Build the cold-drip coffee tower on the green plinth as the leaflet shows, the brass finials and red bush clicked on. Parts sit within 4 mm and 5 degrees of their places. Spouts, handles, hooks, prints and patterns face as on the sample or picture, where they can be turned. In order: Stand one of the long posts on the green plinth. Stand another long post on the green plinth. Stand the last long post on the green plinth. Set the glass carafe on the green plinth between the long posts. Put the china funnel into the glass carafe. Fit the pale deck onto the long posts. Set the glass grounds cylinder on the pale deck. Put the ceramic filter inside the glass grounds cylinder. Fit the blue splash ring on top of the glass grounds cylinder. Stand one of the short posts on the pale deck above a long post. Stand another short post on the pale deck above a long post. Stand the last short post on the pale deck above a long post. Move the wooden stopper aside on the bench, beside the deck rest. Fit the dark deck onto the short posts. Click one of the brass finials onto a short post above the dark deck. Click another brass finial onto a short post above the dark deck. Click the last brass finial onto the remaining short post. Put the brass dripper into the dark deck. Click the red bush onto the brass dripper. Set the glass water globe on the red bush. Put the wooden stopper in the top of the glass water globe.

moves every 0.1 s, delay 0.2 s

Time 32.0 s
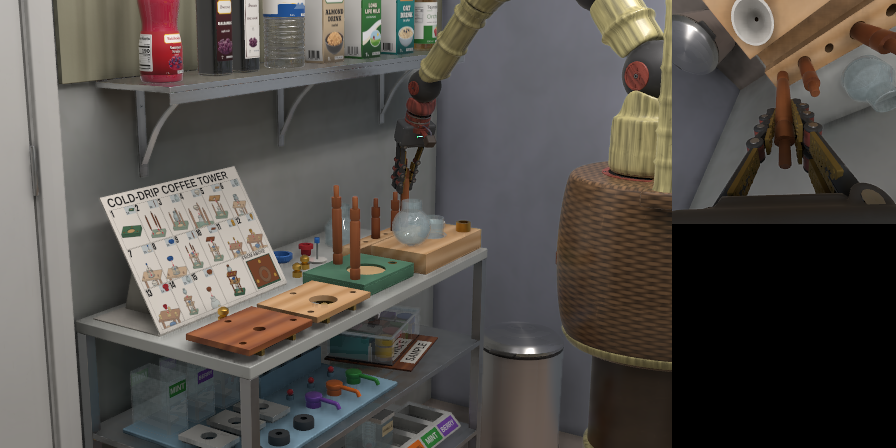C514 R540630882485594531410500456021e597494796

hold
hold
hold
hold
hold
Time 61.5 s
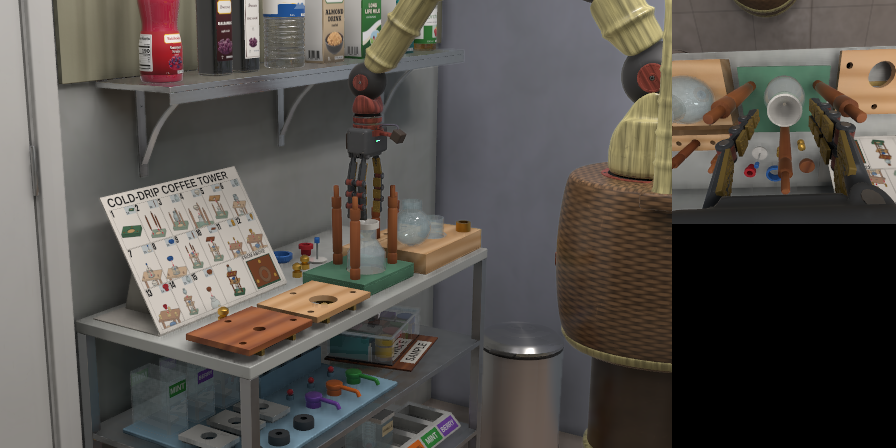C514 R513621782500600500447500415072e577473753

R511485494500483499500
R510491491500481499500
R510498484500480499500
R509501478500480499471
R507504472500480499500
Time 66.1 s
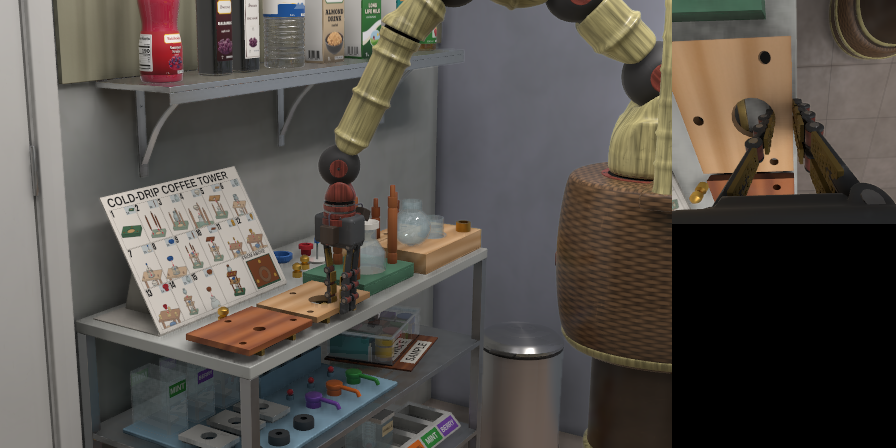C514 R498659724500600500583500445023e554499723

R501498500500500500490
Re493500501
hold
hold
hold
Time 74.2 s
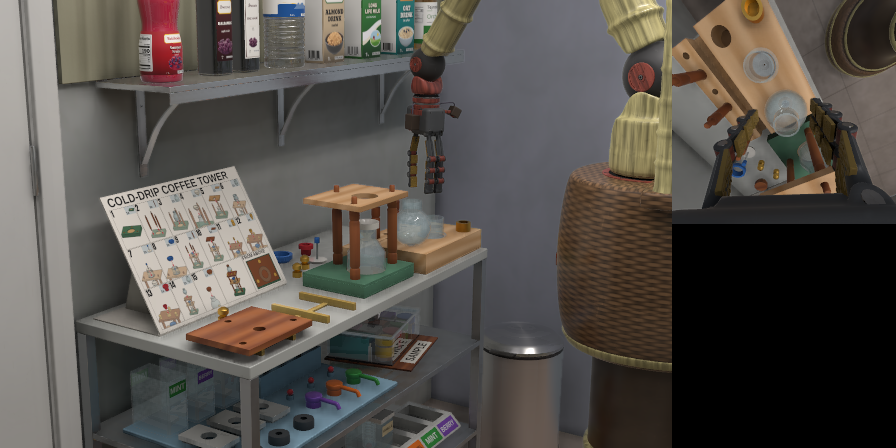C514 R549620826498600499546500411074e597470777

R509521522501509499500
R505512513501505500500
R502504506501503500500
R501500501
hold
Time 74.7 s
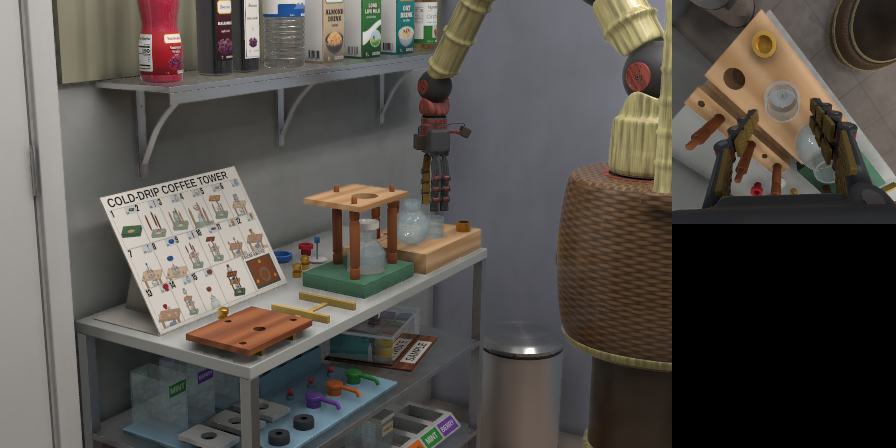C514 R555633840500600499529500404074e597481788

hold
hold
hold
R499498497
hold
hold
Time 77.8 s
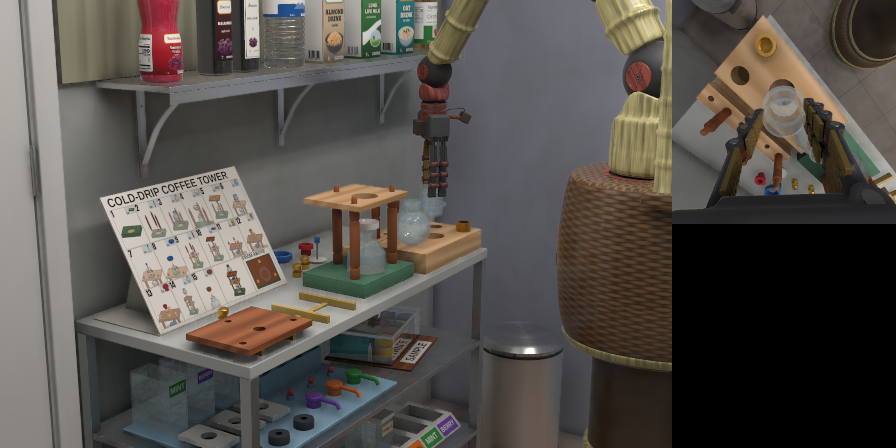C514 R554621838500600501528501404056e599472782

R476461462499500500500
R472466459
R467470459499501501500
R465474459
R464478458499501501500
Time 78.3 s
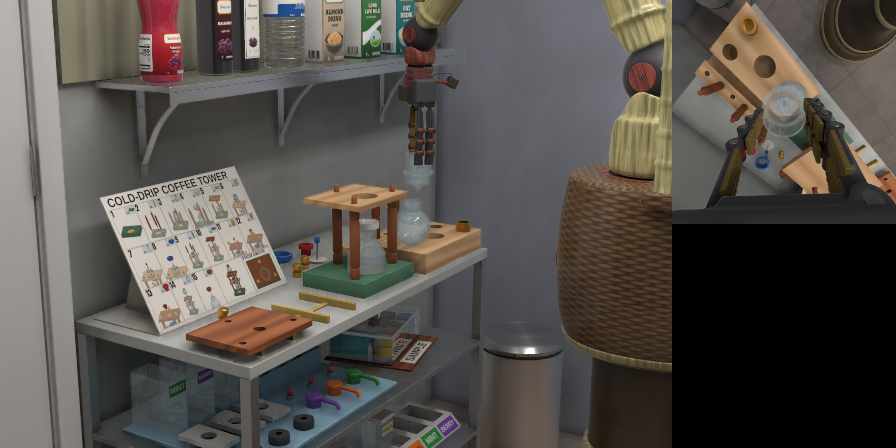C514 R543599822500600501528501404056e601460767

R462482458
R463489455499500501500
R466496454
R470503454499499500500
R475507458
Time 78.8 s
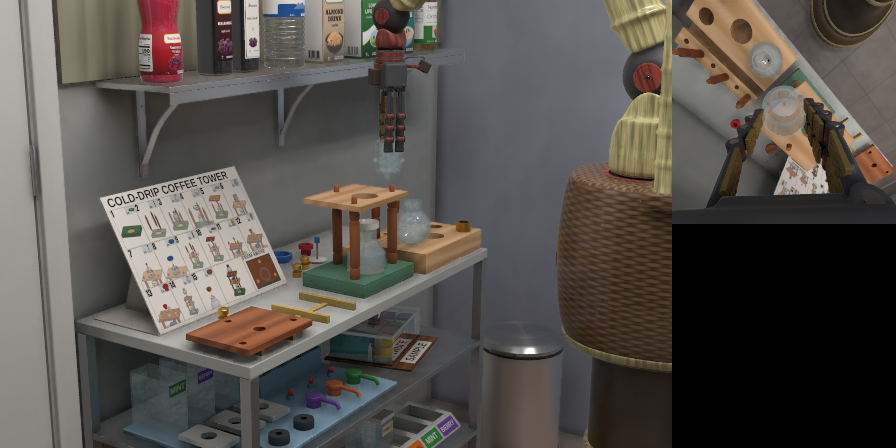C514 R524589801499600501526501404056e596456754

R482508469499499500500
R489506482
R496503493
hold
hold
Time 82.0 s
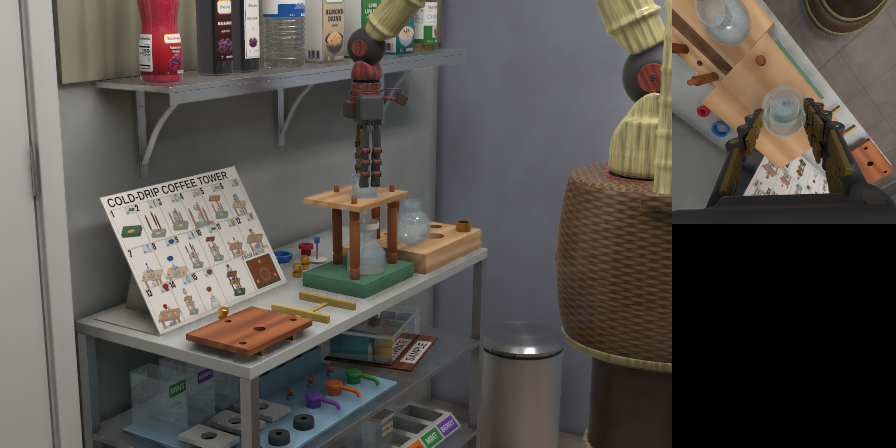C514 R512605782499600501528501404056e584464750

hold
hold
R502498500
hold
hold
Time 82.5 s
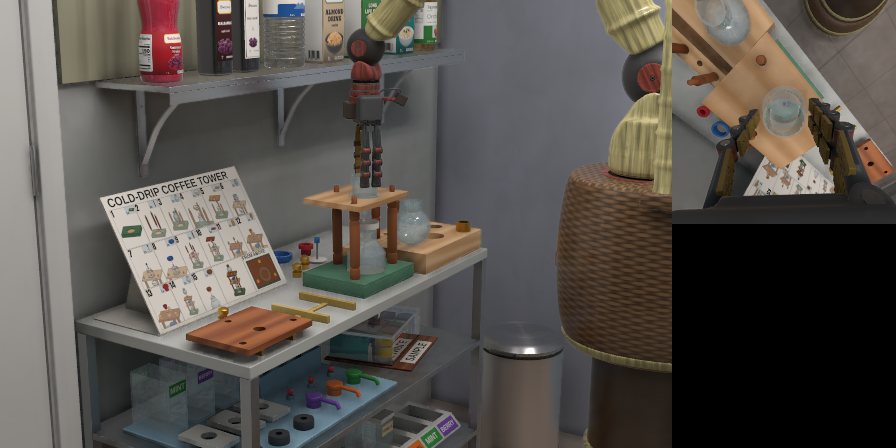C514 R512606783499600501528501404074e584464750

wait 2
R501492500
R501485501
R500476506499500502500
R500474514498499503500
R497479529498499506500
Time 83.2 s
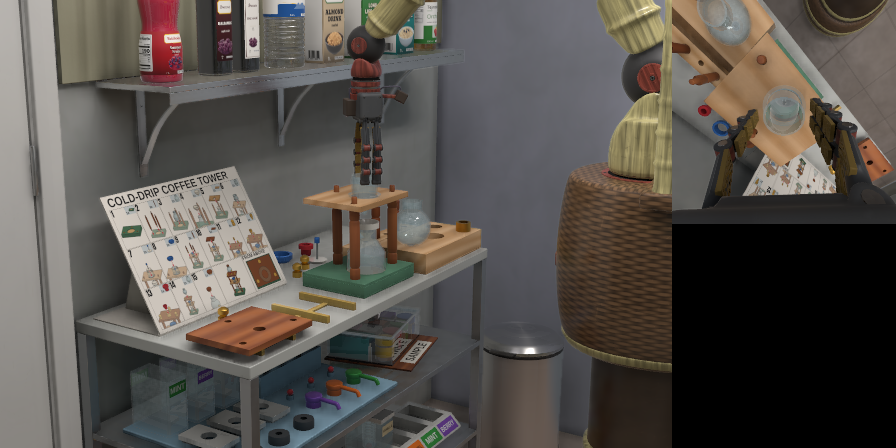C514 R512603783499600501528501404074e585463749

R494490542497499508460
R494501551497499510460
R494508554497498511460
R495515553497498512500
R495519551497498512460
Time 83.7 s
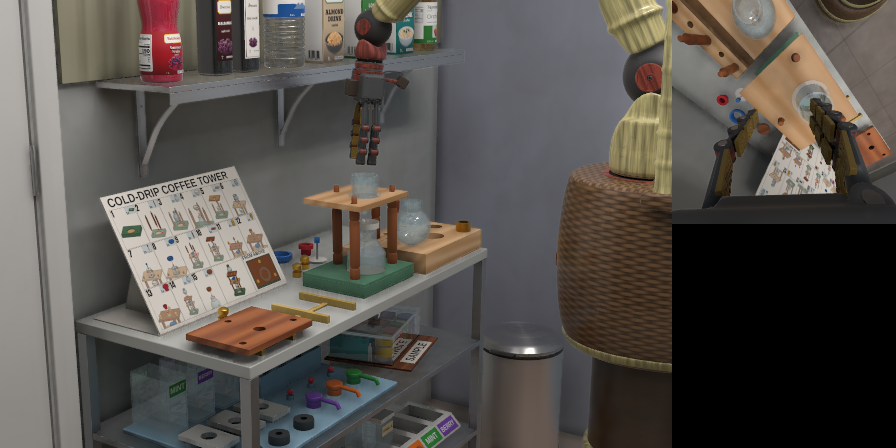C514 R509596798488599497529500404074e589462757

R494526547497498512500
R492532541497497512500
R489541530497496511500
R484546519498496510500
R479549507498496507500
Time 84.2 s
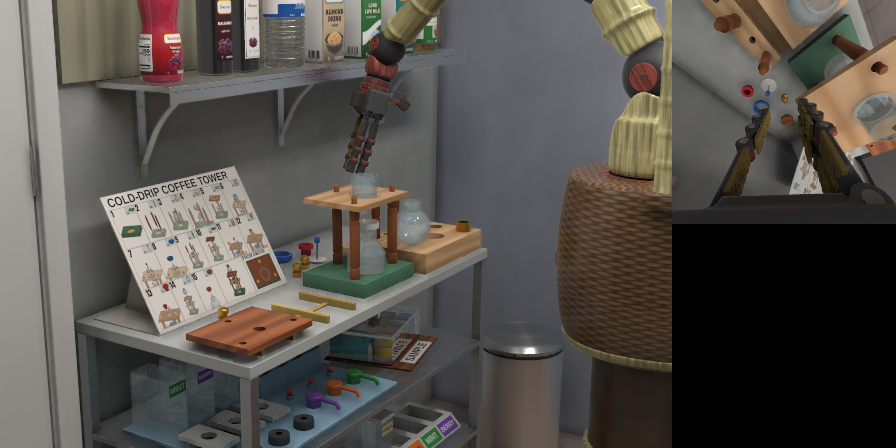C514 R506608823470595489533500406035e588475776

R476548499499496505500
R474544496500495502500
R474537495501495501500
R478526496501496501500
R486515497501498500500
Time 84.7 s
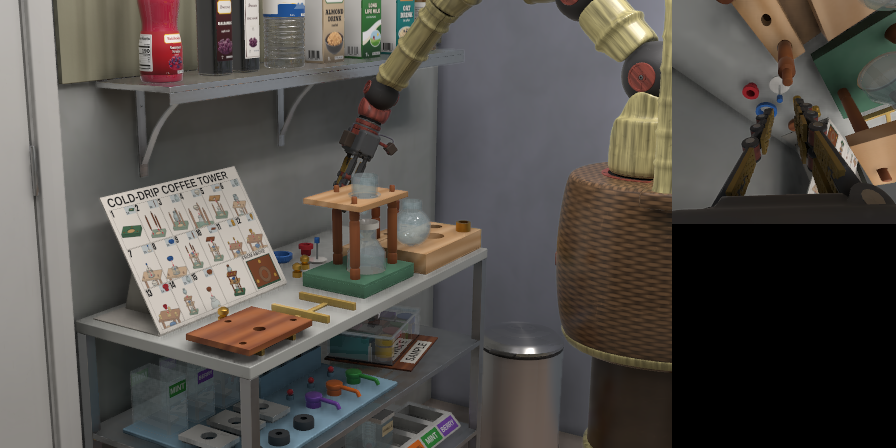C514 R495632829462591482541499409029e580498787

R494505498
R499500498
hold
hold
hold
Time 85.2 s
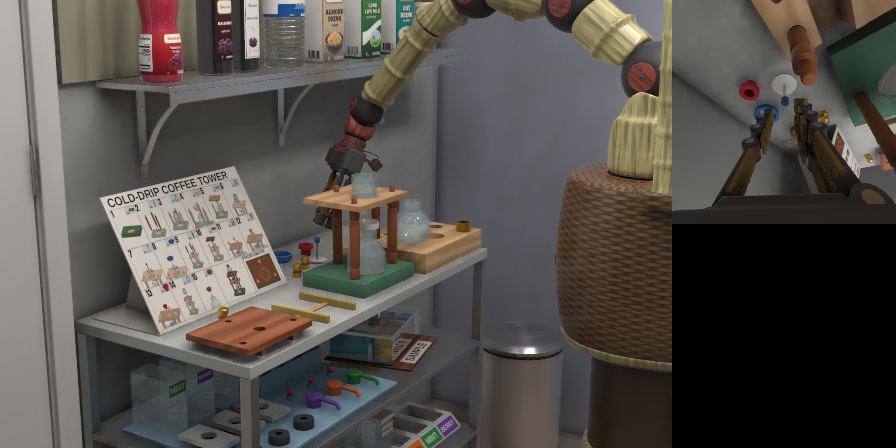C514 R489640828463591482544500410029e575507788

hold
hold
R500498498
hold
hold
hold
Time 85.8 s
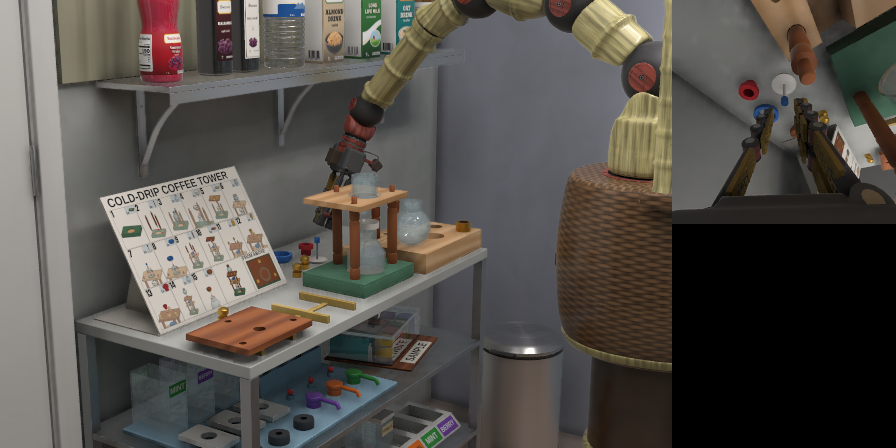C514 R489640828462591482544500410029e575507788

R500502498
R498506497
R496512495
R494515495
R494514496
R496509497500500501479
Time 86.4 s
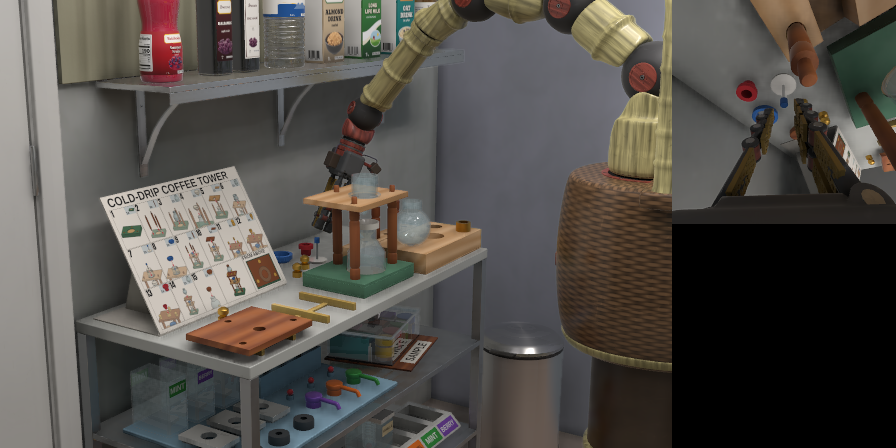C514 R487643827462591482544500410029e573509788

R499503498
R500500499
hold
hold
hold
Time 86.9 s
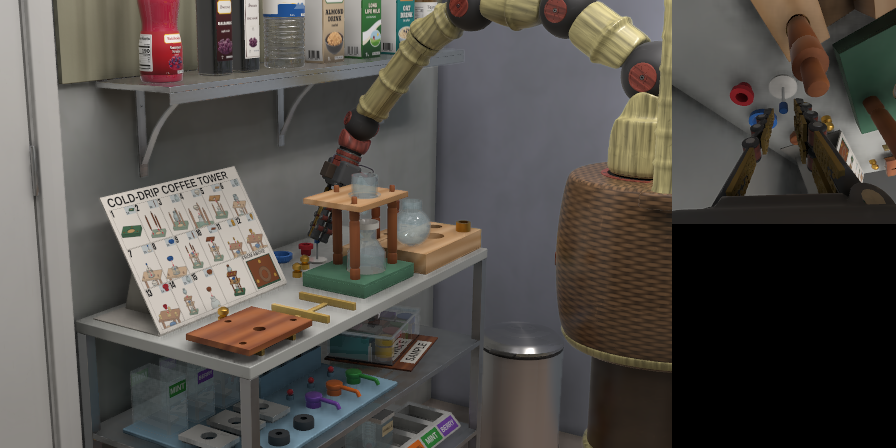C514 R485648826462591482544500410026e572513788

hold
hold
hold
hold
hold
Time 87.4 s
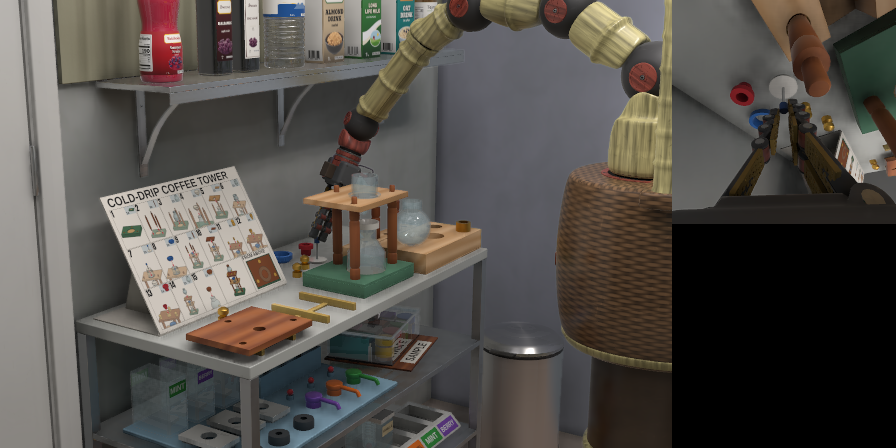C514 R485648826462591482544500410012e572514788

R502498499
hold
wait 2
R501491499
R502483499500501500500
R506469497500505500500
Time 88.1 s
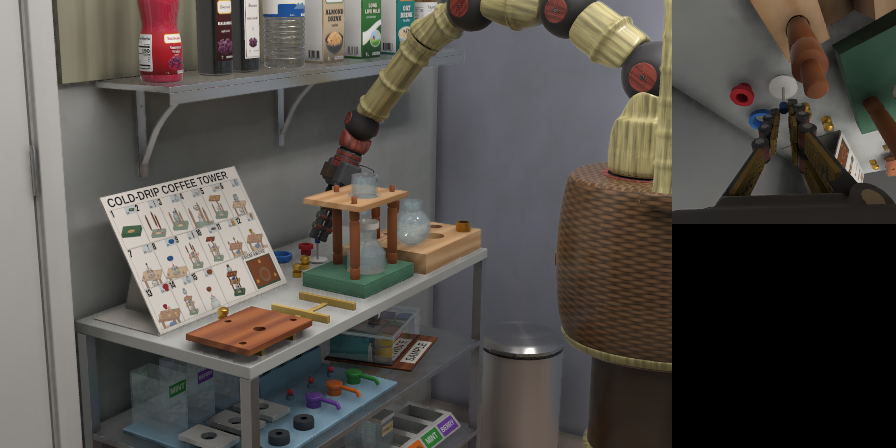C514 R486648826462591482544500410011e572513788

R513460494500510499500
R519451494501513499500
R524448495501514498500
R527449498500513497500
R528449501500511496500
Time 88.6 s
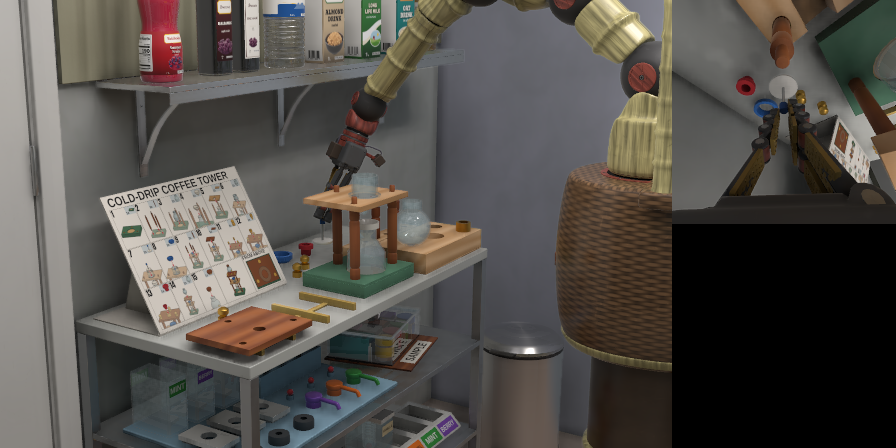C514 R490633825460591487533501406011e577498783

R529450502500507495500
R529450501501504495500
R531452495501500494500
R532453487501497494500
R529457475500494494500
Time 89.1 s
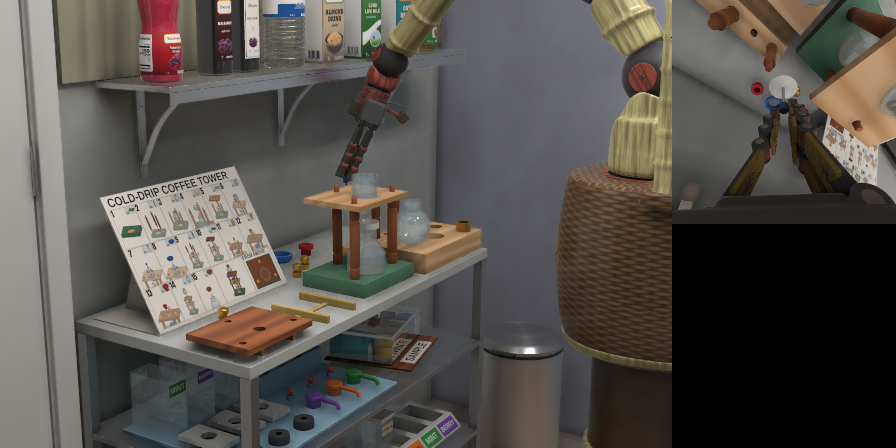C514 R504608825464593495517501401011e589475775

R522461465500492494500
R511467456501491495500
R501471451501490496500
R493478447500490496500
R489483447500490497500
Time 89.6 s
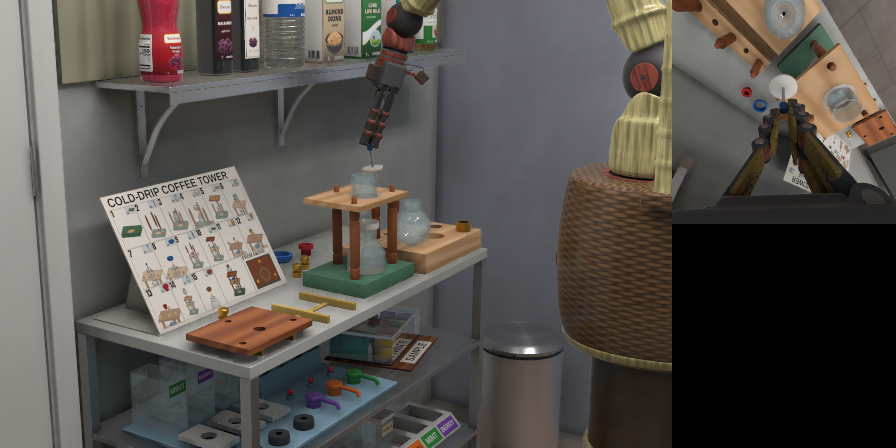C514 R515588812472596494526501403011e600458762

R488491449500491497500
R490497455500492498500
R494502467500494499500
R497504479500496500500
R500502491
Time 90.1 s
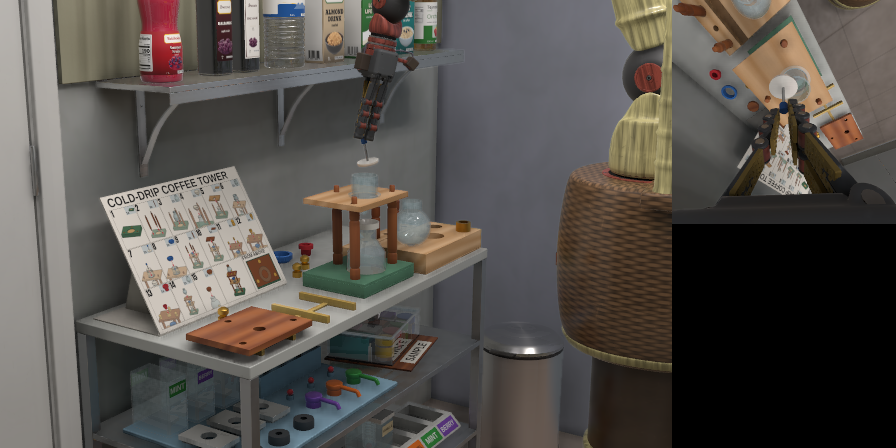C514 R510582787479597491541501409011e600453749

R501500498499499500500
hold
hold
R502498500
hold
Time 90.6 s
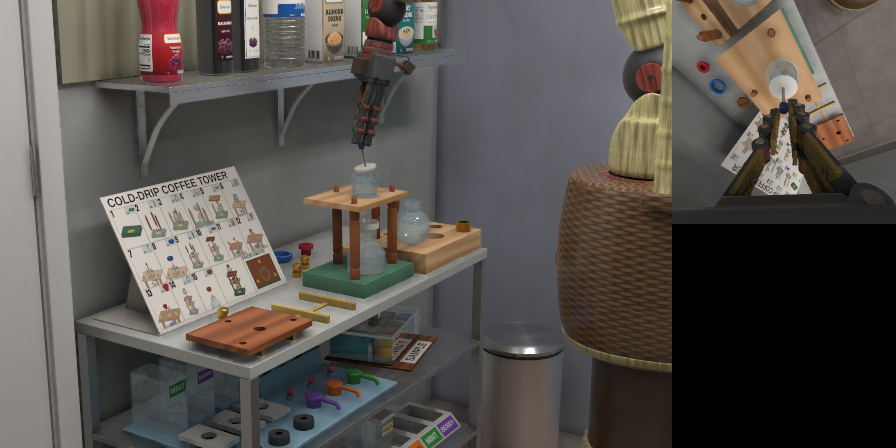C514 R509583781480597490544500410011e599453747

hold
R502498501
R502498501
hold
hold
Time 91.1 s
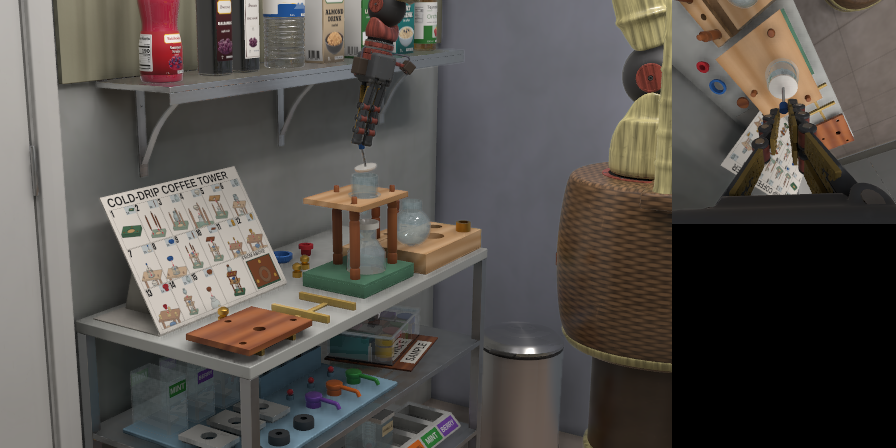C514 R509583781480597490544500410011e599453747

R501501500
R500504500
R500506500
R501506501
R502509501
R502513500
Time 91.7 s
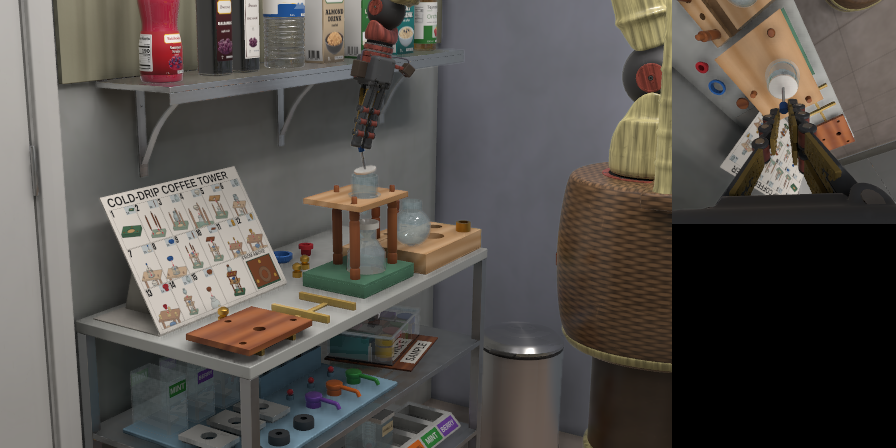C514 R509585781480597490544500410011e598454748

R501519500
R501523500
R501523501
R502518500
R502509501501500500500
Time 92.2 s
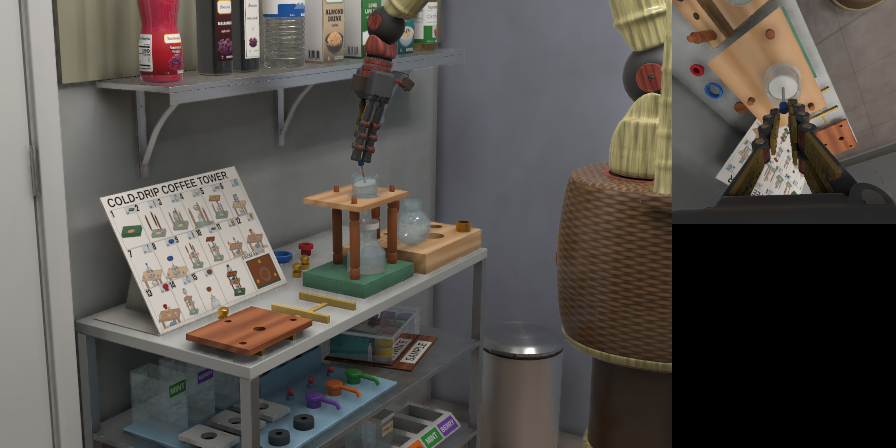C514 R509594781480597490545500410011e594458750

R502503500
R502500500
hold
hold
hold
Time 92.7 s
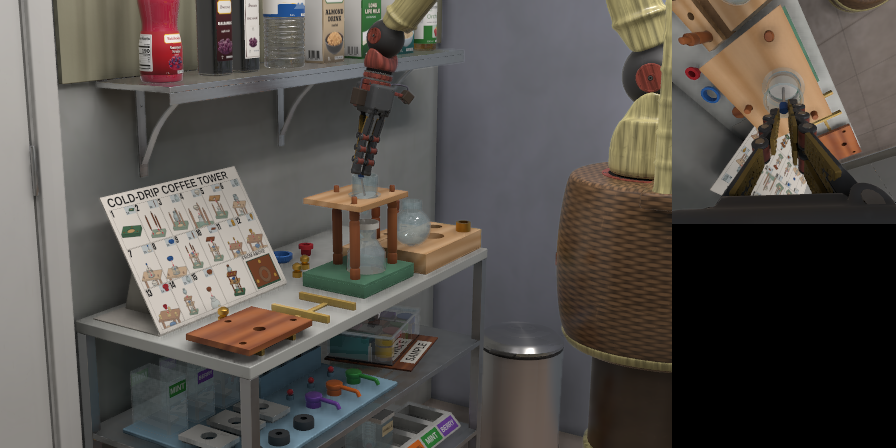C514 R509600781480598491545501411011e592460751

hold
hold
R501498501
hold
hold
hold
R501498500500500500510
R501498500500500500505
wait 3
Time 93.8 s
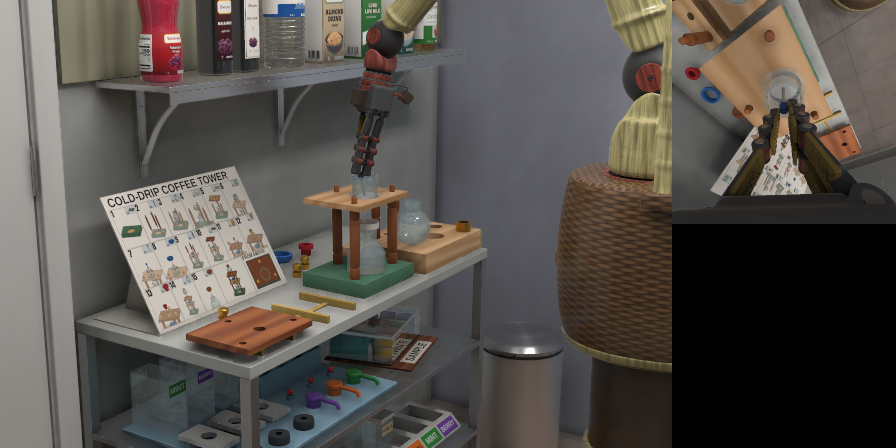C514 R509600781480598491545501410011e592460751

hold
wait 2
R503493501
R503487502
R499483507499502502500
R494484512498505503500
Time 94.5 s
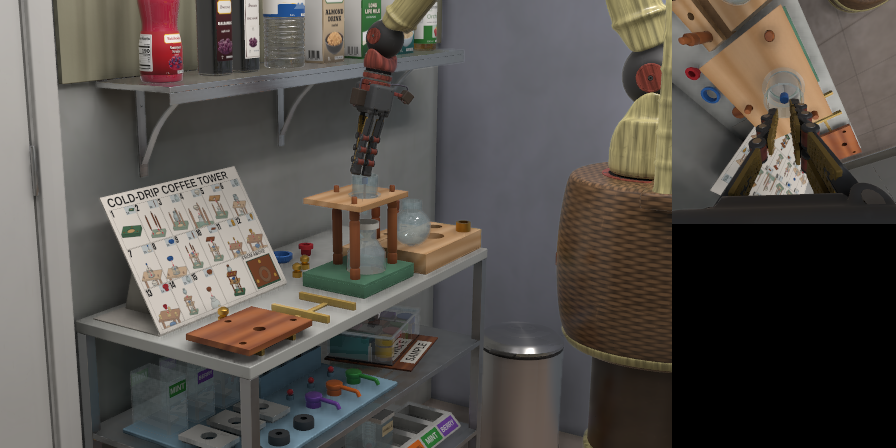C514 R509599781480598491545501410017e592460751

R483490520498510505500
R473498527497513507500
R467508532497515509500
R466514535497515510540
R468521536498514511540
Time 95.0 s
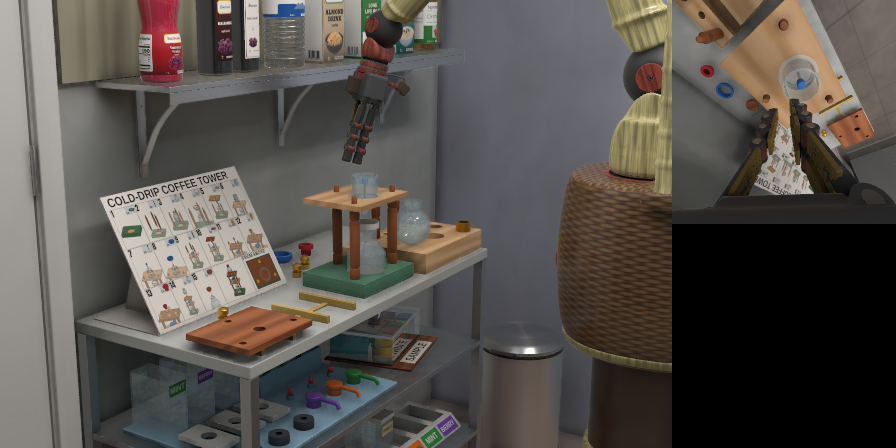C514 R503594789473596491533500406017e592461754

R471526536499513511540
R476533534500511509540
R480538532500509508540
R483542530500507506540
R485543528500505504540
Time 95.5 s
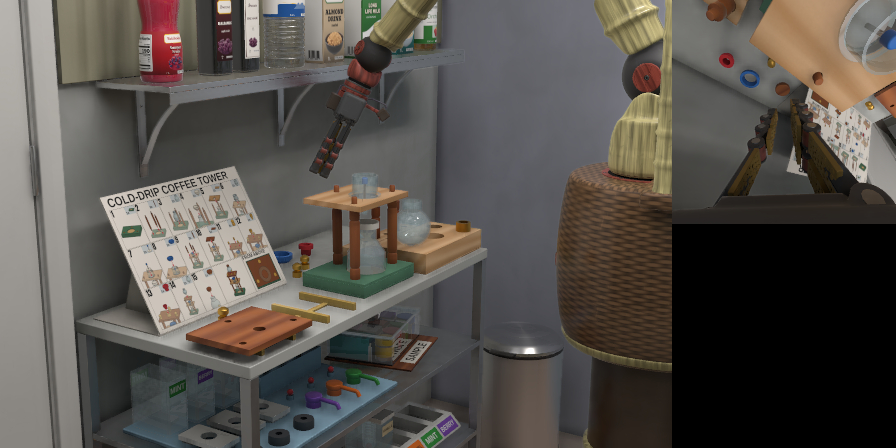C514 R486606806456590495511500401022e584474765

R484544528501504501539
R484545526501504499500
R482545523501504496500
R481545519501504494500
R480543513501504492500
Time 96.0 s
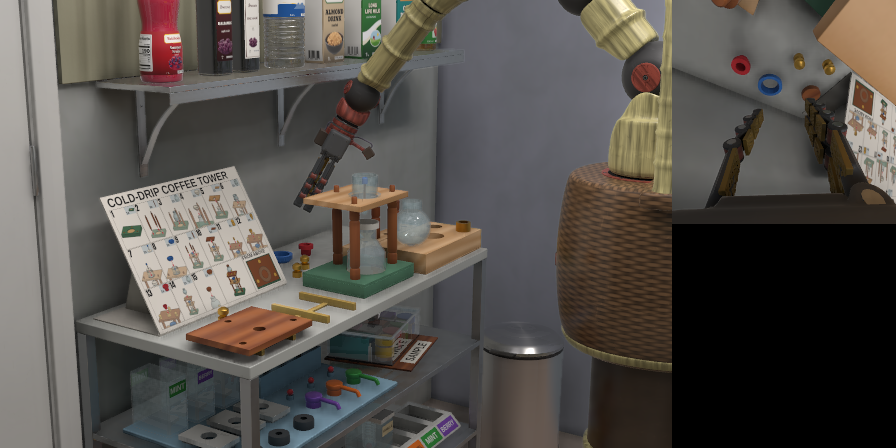C514 R477629821453588499502500400064e574496776

R482539508501504492500
R486528503501504494500
R492517499501503496500
R497506498
hold
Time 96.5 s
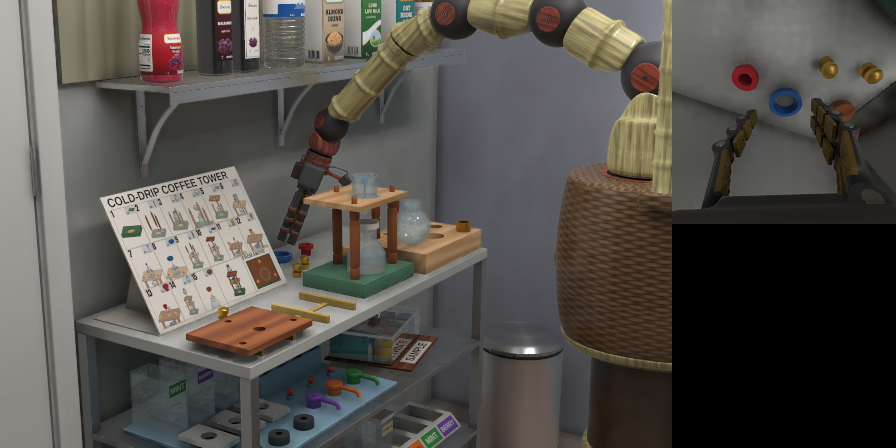C514 R468650828464593502495500400077e562519780

hold
hold
hold
hold
R501498499
